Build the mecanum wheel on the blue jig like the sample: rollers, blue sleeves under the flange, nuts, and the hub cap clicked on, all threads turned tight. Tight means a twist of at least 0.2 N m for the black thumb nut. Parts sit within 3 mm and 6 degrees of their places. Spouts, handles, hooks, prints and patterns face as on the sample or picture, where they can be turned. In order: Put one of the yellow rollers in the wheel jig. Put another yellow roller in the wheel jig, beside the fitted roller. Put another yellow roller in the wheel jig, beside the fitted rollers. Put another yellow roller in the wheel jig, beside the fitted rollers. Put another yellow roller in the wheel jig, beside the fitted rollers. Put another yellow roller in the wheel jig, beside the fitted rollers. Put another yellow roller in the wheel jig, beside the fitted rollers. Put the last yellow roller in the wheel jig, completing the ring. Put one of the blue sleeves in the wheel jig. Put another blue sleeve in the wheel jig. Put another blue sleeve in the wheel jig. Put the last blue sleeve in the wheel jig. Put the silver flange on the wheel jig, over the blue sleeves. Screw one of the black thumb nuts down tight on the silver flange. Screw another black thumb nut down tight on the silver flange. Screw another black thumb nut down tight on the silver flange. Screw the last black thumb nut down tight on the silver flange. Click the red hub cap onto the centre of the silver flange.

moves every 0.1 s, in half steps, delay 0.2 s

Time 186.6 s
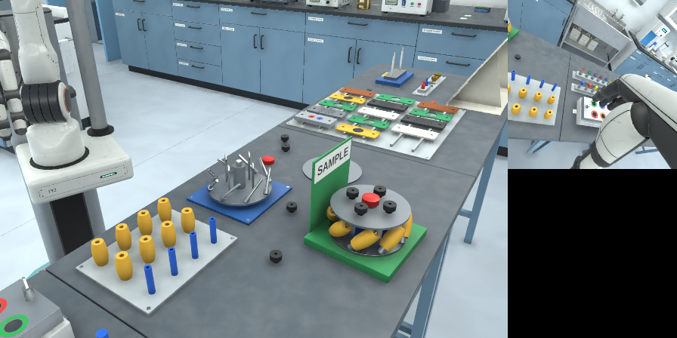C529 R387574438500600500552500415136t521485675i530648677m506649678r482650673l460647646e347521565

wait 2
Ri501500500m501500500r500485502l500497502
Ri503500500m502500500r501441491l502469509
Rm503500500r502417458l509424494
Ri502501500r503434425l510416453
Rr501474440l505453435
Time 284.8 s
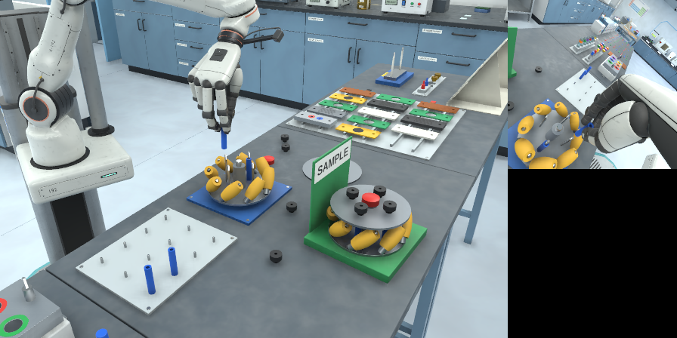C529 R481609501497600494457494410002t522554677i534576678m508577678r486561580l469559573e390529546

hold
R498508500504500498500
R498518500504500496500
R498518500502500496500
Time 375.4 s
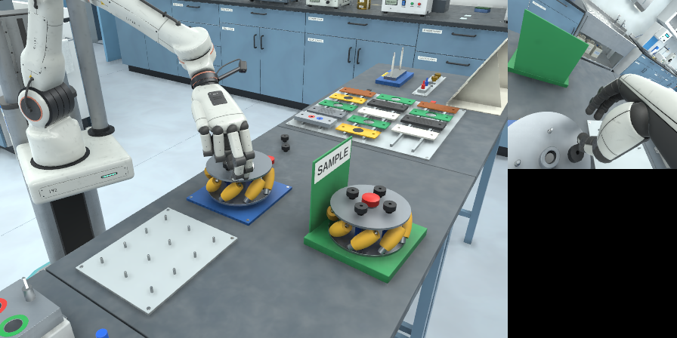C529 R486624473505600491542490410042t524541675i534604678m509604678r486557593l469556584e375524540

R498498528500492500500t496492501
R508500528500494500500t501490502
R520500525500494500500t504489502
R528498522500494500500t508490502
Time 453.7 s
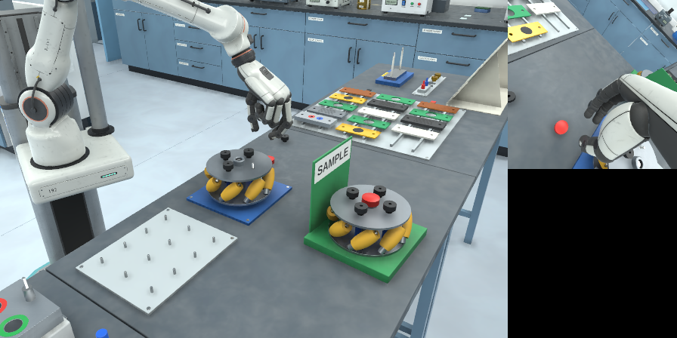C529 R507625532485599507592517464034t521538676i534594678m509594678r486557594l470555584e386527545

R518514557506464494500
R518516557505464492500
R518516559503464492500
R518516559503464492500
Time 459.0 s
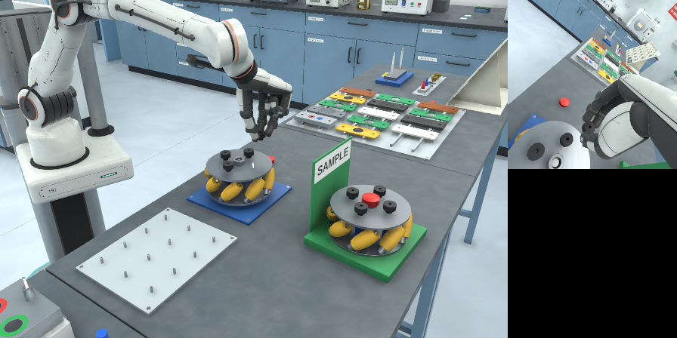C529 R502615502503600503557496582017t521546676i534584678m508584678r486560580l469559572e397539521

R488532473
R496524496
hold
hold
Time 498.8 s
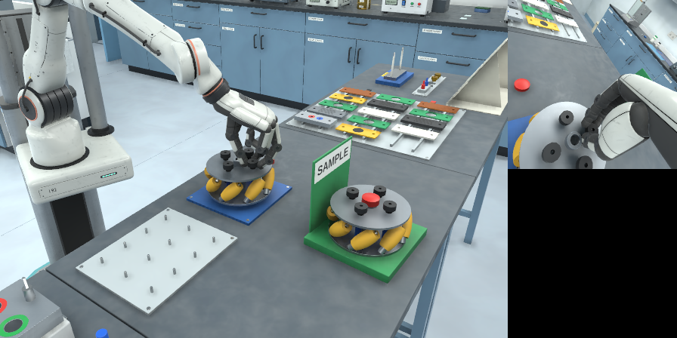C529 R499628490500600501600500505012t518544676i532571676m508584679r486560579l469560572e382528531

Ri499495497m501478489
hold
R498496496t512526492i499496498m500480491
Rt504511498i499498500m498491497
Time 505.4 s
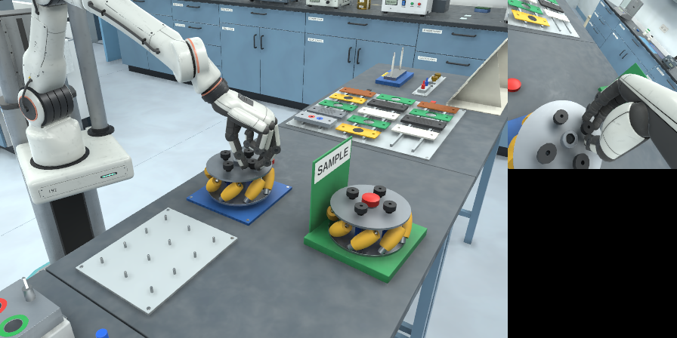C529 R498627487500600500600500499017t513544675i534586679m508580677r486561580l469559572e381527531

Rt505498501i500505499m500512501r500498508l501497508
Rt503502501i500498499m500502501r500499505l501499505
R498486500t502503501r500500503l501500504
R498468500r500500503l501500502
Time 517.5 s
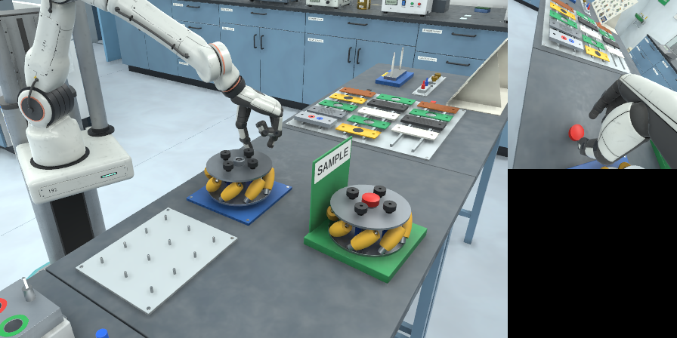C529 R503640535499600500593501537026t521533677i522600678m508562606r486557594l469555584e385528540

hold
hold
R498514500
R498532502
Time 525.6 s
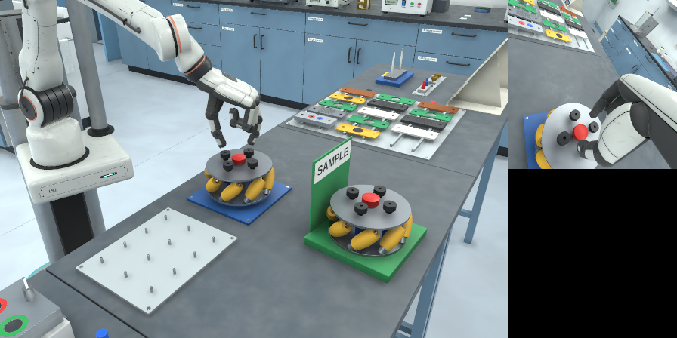C529 R488614494500600500599500516036t521527676i521606678m509563594r486558584l469557576e372524536

R467420514m500501504r500500503l500500502
R469424512r500500503l500500502
R471430512m500500501r500500503l500500502
R477444510m500500501r500500503l501500502
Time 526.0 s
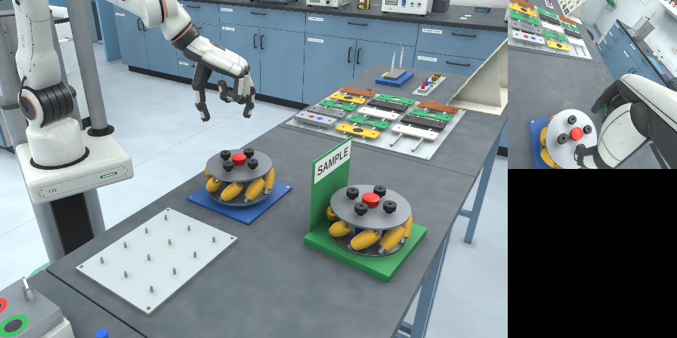C529 R482597497500600500599500516052t521516676i521617678m509562604r486557590l469556581e363521541

R484462505
R492482503l501499502
R496492500
hold
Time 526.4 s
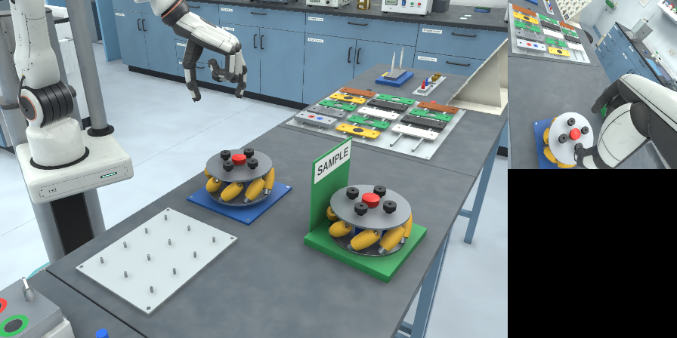C529 R478587499500600500599500516052t521515676i521617678m509562605r486557594l470556584e359520543

hold
hold
hold
hold
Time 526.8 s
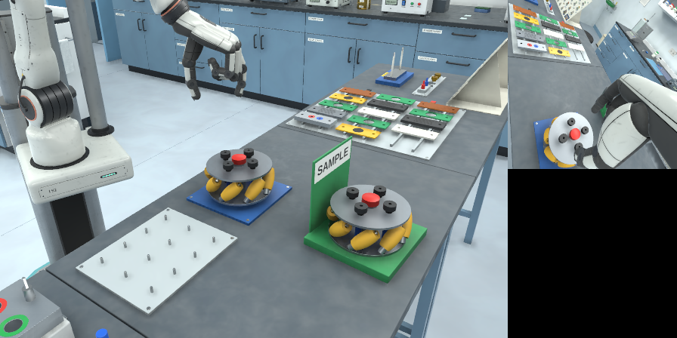C529 R478586499499600500599500516052t521515676i521617678m509562605r486557594l470555585e359521543

hold
hold
hold
hold
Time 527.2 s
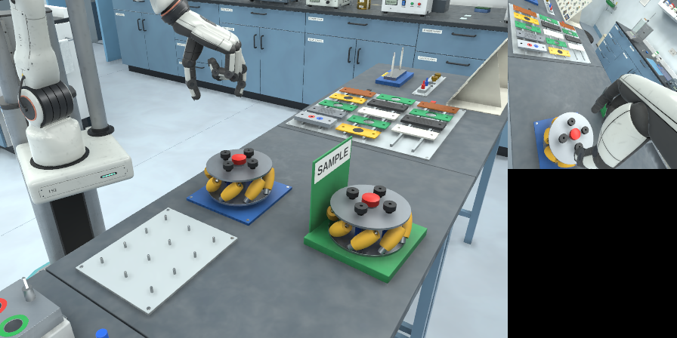C529 R478586499499600500599501516052t521515676i521617678m509562605r486557594l470555585e359521543

hold
hold
hold
hold
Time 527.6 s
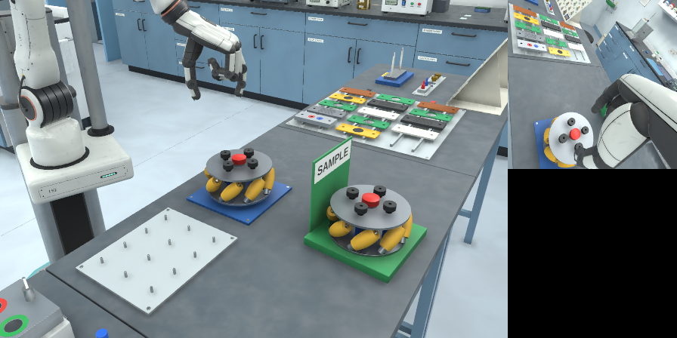C529 R478586499499600500599501516052t521515676i521617678m509562605r486557594l470555585e359521543

done
